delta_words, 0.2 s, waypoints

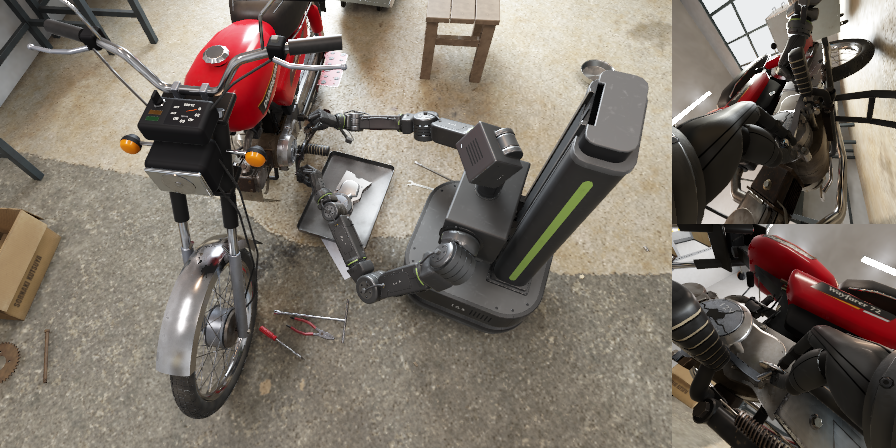R -206 1249 1098, -94 25 -22, -24 -97 -6, 0, tips 13 28 104, 15 41 104, 6 37 62, -8 34 55, -18 33 49. L -223 1266 886, -87 24 43, -26 52 -81, 7, tips 13 -30 105, 20 -45 106, 5 -54 105, -8 -33 56, -18 -33 50. Base. Camera 1551, -7 88 47, 100 7 0

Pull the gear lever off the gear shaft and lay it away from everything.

R up 1t507543468i510463464m500500497r500500498l501500498 L right 0 close 7t505464476i495519489m499521490r500500497l500500498 B500500500
